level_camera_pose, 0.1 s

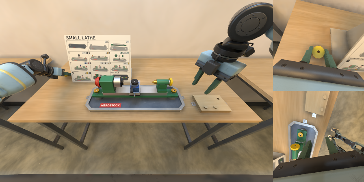R 260 254 268, -2 100 1, 45 1 -89, 47. L -518 406 560, 9 70 71, 99 0 -12, 38. Base. Head 0 46. Camera 441, 0 72 69, 100 0 0
R565563317498600501545501411047 L370601390509570571599500488038 B500500500 E500500

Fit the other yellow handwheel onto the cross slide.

L371589389509570571599501486001
